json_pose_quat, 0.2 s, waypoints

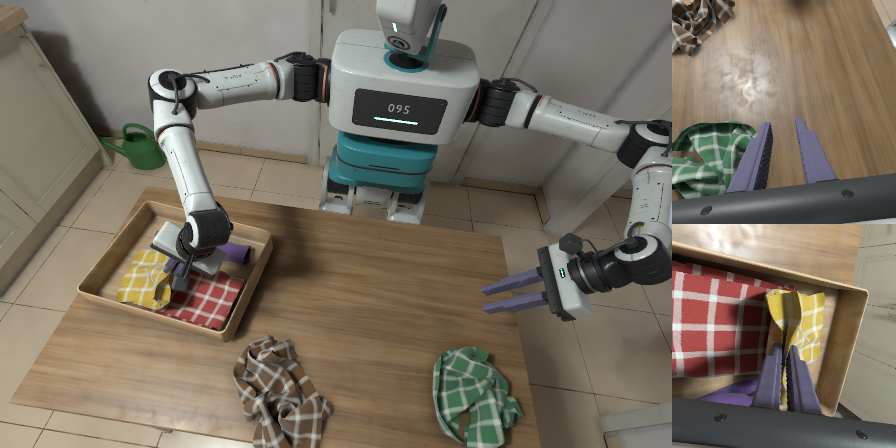R 500 -455 96, -7 -55 -83, -10 -83 56, 7. L 491 237 160, -2 -57 -82, -100 3 0, 30. Base. Camera 829 -77 800, -59 -3 -80, -14 99 6
{"right": {"position": [0.500, -0.455, 0.096], "rotation": [0.289, 0.955, -0.056, -0.019], "gripper": 0.007}, "left": {"position": [0.491, 0.237, 0.160], "rotation": [0.215, 0.663, -0.686, 0.209], "gripper": 0.030}, "base": [0.000, 0.000, 0.000]}

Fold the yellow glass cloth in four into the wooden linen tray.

{"right": {"position": [0.502, -0.443, 0.084], "rotation": [0.308, 0.949, -0.055, -0.020], "gripper": 0.005}}
